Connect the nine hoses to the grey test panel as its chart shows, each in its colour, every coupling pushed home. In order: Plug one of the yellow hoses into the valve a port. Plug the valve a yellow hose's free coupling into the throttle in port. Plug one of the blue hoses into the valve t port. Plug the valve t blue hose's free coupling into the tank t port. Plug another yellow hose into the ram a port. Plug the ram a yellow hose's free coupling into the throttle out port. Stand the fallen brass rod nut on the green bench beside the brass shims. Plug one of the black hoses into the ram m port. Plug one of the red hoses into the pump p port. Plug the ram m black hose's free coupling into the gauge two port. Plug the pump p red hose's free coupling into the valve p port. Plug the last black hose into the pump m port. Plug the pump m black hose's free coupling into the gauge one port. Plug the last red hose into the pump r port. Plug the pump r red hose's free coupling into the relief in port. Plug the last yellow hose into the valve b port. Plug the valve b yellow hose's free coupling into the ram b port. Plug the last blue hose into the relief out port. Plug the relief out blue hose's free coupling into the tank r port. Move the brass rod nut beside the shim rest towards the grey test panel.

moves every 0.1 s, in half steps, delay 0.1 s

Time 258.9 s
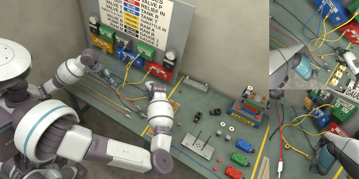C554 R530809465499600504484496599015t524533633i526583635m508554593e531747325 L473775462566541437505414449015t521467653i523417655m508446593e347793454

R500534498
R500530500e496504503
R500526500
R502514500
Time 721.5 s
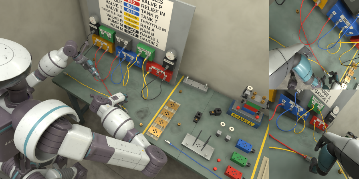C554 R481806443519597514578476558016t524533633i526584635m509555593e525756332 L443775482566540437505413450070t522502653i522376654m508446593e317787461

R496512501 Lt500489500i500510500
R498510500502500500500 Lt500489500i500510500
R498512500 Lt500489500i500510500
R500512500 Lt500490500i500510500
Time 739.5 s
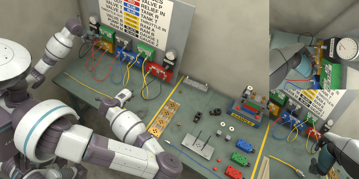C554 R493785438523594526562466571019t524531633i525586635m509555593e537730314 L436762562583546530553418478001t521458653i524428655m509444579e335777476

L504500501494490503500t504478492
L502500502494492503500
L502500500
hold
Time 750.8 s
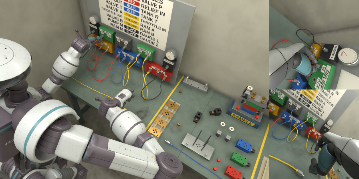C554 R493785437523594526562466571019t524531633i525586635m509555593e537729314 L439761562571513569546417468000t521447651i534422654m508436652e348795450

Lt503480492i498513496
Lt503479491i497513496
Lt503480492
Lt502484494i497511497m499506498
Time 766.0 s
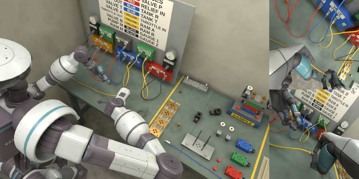C554 R488793445509595528544471585001t524542633i527572636m509555579e537729312 L461775470566541437505414450016t521467653i523417655m509446593e335791458

R495486521515474494500 L515506490
R495486521517474493500 L529514477
R495484519517474493500e502484486 L545520464500498500500
R497486517515474494500 L552524459
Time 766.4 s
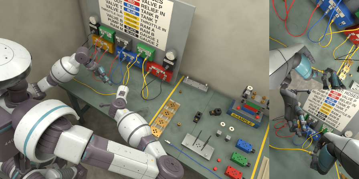C554 R486789450508591541525459587001t524542633i527572636m509555579e537727309 L463776468566541437505414450016t521467653i523417655m509446593e337792457

R498488514513478494500 L547520462
R498492512510484496500 L532514475
R497494507506492497500 L514506488
L504502497
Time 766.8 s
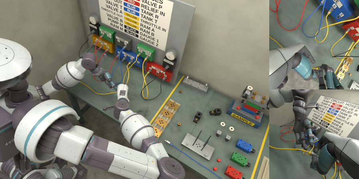C554 R485786454504586552507448585001t524542633i527572636m509555579e537724307 L474781460566541437506414450016t521467653i523417655m509446593e344794453

hold
hold
L504506497499500494500
L510510496498502488500
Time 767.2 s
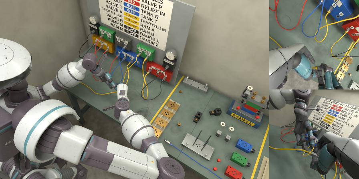C554 R485786455504585552506447585001t524542633i527572636m509555579e537725307 L474781460566541437506414450016t521467653i523417655m509446593e345794452

L515514494498502486500
L518514489498502486500
L520512485498502490500
L518510483
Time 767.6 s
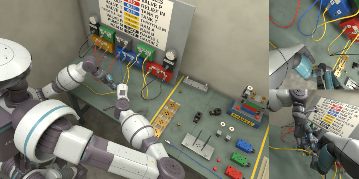C554 R485786455504585552506447585001t524542633i527572636m509555579e537725307 L477783458569534435497413451016t521467653i523417655m509446593e343797448

L512506488
hold
hold
hold
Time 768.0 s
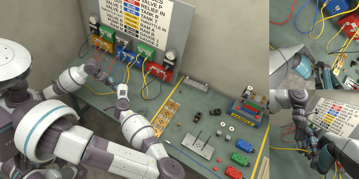C554 R485786455504585552506447585001t524542633i527572636m509555579e537725307 L480785456569532435495413451016t521467653i523417655m509446593e344798446

Lt500496500i500505500
Lt500494500i500506500
Li501506500
Lt500495500i501506500
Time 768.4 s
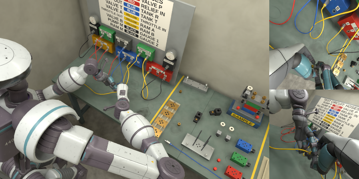C554 R485786455504585552506447585001t524542633i527572636m509555579e537725307 L480785456569532435495413451011t521464653i523420655m509446593e344798446

Lt500496500i501506500
Lt500495500i501506500
Lt500499500i500502500
Lt500491497i501510496m500500499
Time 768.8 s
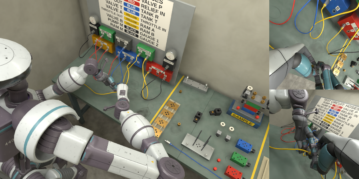C554 R485786455504585552506447585001t524542633i527571636m509555579e537725307 L480785456569532435495413451004t521460654i524426656m509446593e344798446

Lt502483494i503518493m500501496
L500500500t502476491i504523490
Lt502477492i504522491m500500496
Li504522491m500500496
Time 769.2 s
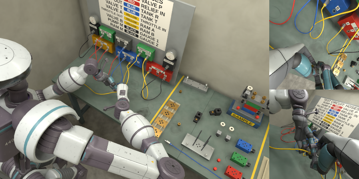C554 R485786455504585552506447585001t524542633i527571636m509555579e537725307 L480785456569532435495413451001t521458653i524428655m509446589e344798446

Lm500500496
Lm500500496
hold
Rt501504498i501495497 Lm500500496
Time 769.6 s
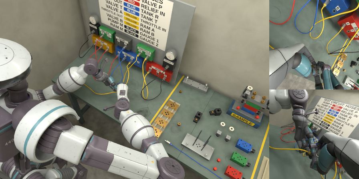C554 R485786455504585552506447585001t524542633i527571636m509555579e537725307 L480785456569532435495413451001t521458653i524428655m509446585e344798446

Rt499500500i500499500
Rt500499500i500501500 Lm500500497
Rt500499500 Lm500499498
Rt500499500i500501500
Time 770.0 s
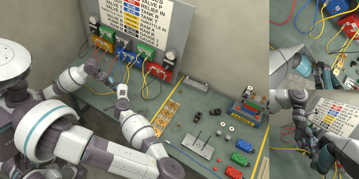C554 R485786455504585552506447585002t524541633i527572636m509555579e537725307 L480785456569532435495413451001t521458653i524428655m509446581e344798446

Rt500499500i500502500
Rt500495500i499506500m500500501
Rt500491500i498512499m500499506
R510496498t500490500i498512499m500500507
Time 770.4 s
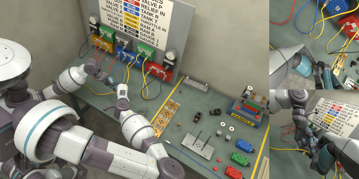C554 R485786455504585552506447585005t524539633i527574636m509555579e537725307 L480785456569532435495413451001t521458653i524428655m509445579e344798446

R529490493t500495500i499507500m500500508
R550476486t500499500i500502500m500500507
R561458478m500500506 Lt505478492m500499499
R562446472500504502500
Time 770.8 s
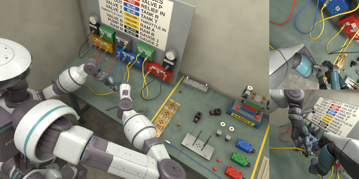C554 R491784453504585552506447585019t524530633i525586635m509554589e537721303 L480785456569532435495413451001t520458653i524428655m509445579e344798446

R554444469498512502500
R532462475494520503500 L498488500498498500500
R506492487492528501500 L498466500496492499500
R485516494492534501500e508528535 L498438500496488499500
